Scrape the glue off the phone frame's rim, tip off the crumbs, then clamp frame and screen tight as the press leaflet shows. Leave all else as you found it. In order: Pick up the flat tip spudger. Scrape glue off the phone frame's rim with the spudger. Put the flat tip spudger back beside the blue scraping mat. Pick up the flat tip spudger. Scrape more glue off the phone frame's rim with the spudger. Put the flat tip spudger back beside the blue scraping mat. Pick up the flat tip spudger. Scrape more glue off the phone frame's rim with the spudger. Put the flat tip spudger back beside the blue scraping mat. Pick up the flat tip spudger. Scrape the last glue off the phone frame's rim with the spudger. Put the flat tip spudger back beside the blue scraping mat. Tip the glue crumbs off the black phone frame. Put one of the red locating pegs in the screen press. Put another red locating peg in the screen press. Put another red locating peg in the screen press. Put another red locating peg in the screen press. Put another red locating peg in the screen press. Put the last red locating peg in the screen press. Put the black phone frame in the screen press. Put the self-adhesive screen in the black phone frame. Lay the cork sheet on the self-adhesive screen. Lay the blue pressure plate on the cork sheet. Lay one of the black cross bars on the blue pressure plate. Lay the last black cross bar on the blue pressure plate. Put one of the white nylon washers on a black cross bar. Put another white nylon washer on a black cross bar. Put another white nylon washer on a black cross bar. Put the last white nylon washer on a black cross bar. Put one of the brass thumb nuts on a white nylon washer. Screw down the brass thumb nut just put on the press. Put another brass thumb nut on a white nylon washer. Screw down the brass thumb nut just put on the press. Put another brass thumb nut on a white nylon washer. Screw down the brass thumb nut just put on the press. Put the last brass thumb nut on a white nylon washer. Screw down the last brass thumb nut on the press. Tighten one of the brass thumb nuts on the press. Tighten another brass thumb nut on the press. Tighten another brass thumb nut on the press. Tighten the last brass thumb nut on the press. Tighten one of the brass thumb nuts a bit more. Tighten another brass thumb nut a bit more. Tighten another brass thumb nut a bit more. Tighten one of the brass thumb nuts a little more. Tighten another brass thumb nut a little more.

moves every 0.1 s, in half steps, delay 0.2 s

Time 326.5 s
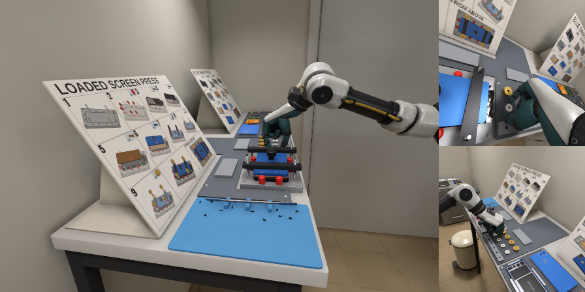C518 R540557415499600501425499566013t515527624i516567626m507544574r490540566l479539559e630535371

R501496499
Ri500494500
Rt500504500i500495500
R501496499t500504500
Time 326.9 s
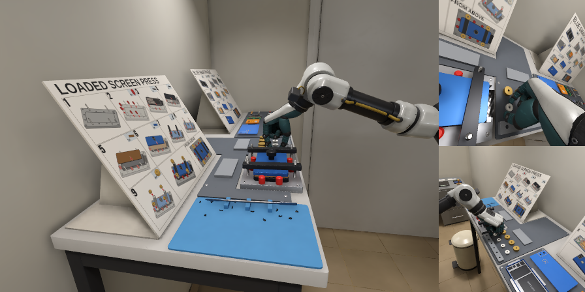C518 R540557415499600501425498566008t515530624i516563626m507544574r490540566l479539559e630535371

Rt500504499i501494498r500500499
Rt501509497i502489496m500500497r500500497l500501498
Rt501513496i502486495l501500497
Rt501514495m500500497r500500497l501501497
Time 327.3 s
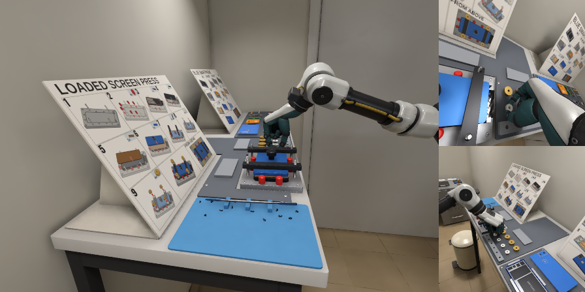C518 R540557415499600501425498566005t515532625i515560626m507544574r490540566l479539559e630535371

Rm500500497r500500497l501501498
Rm500500497r500500497l501500498
Ri502487495m500500497r500500497l500500498
hold
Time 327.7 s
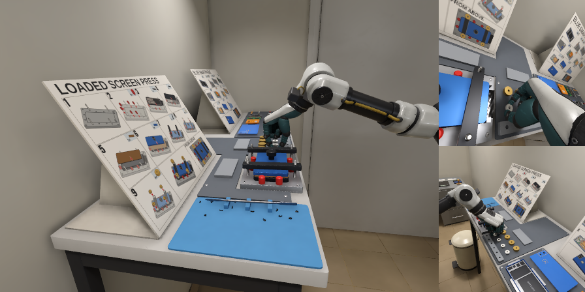C518 R540558415499600501425498566004t515533624i516559626m507544570r490540562l479540556e630535371

Rm500500497r500501497l500500498
hold
R501492499m500500497r500501498l500501498
R502472496
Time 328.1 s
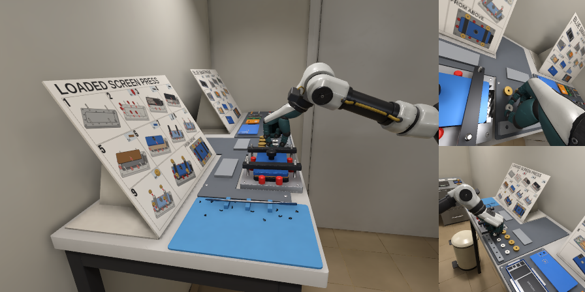C518 R540558415499600501425498566004t515533624i516559625m507544567r490540559l479540554e630535371

R498448491m500501497r500501498
R491430478
R479424462r499501499l500501499
R467444441
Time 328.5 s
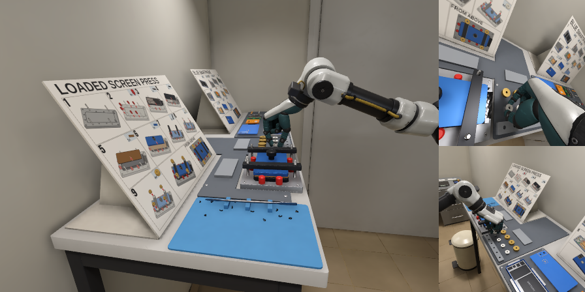C518 R540553414499600501425498566004t515533624i516559625m507544564r490541557l478541552e629534371

R457466423
R454486415
R451490412
R451494412
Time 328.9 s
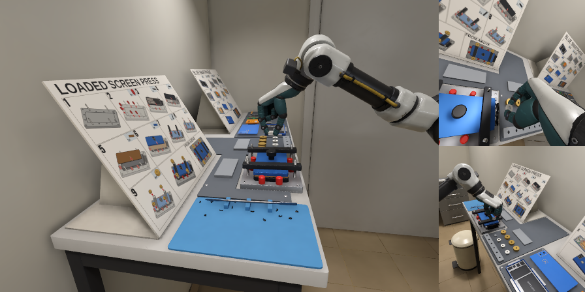C518 R533542403499600501425499566004t515533624i516559625m507545563r490542556l478542551e619531363

R451492414
R453492416
R457494420
R465496435
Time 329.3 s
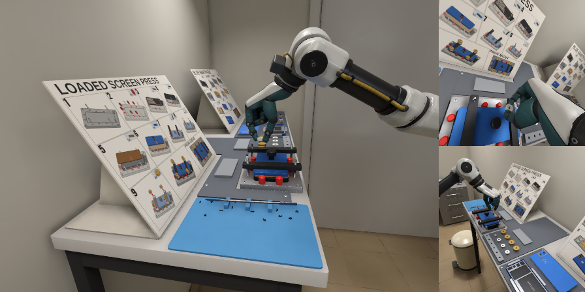C518 R522541385499600501425499566004t515533624i516559625m507545563r490542556l478542551e610528347

R474496454
R486496472
R495496486
hold
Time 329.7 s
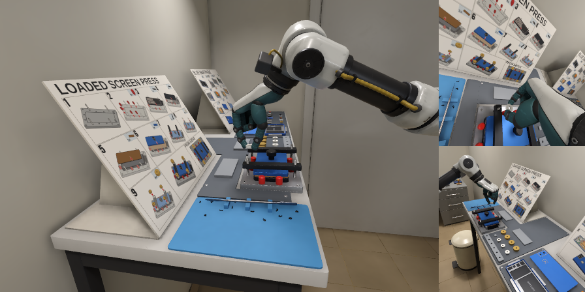C518 R514541372499600501425499566004t515533624i516559625m507545563r490542556l478542551e605523337

hold
hold
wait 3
R501498499501500501500
R501496499504500502500
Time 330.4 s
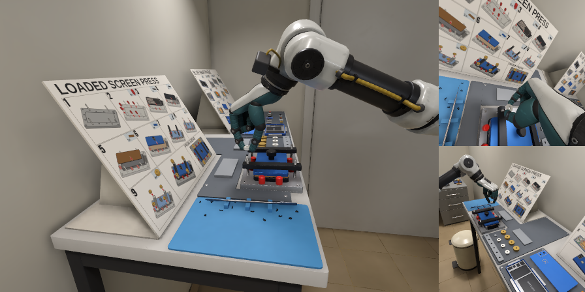C518 R513541370499600501425498566004t515533624i516559625m507545563r490542556l478542551e604523336

R501498499504500502500
R501502499
R503508497
R503508497
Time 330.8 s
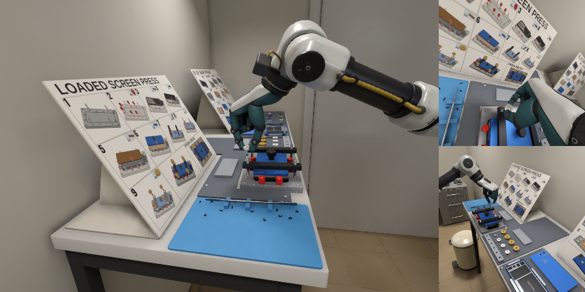C518 R513541370498600503425497566004t515533624i516559625m507545563r490542556l478542551e605523336

R501508499
R501508499
R503508497
R503508497
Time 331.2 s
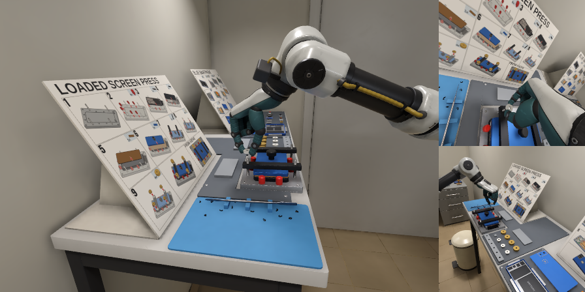C518 R513543370498600503425496566004t515533624i516559625m507545563r490542556l478542551e605524336

R503508497
R501508499
R501508499
R501506499
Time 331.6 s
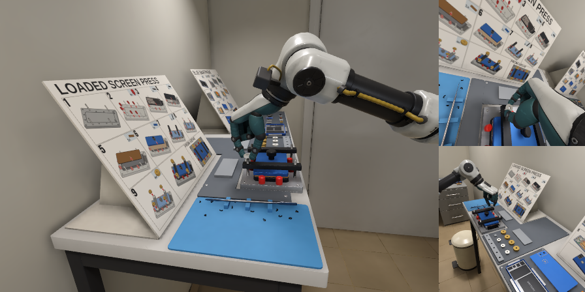C518 R513546370498600503425497566004t515533624i516559625m507545563r490542556l478542551e606525336

R503504497t501507498i501494498
Rt501500500i500499500
Rt500498500i500502500
Rt500496500i500504500
